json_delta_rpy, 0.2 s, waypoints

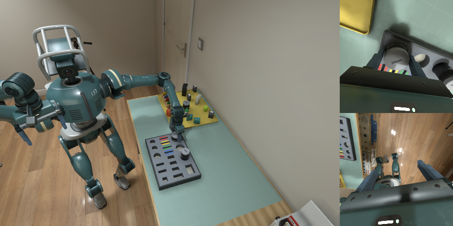R 355 -218 455, 0 0 -100, 0 -100 0, 110. L 436 388 59, 0 0 -100, 96 -29 0, 67. Base. Camera 1002 -220 984, -54 52 -66, 68 73 2

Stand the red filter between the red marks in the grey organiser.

{"right": {"position": {"x": -0.1, "y": -0.1, "z": 0.1}}, "left": {"position": {"x": -1.7, "y": 1.0, "z": 28.1}}, "base": {"forward": -0.1, "left": 0.0, "turn_left": 0.0}}
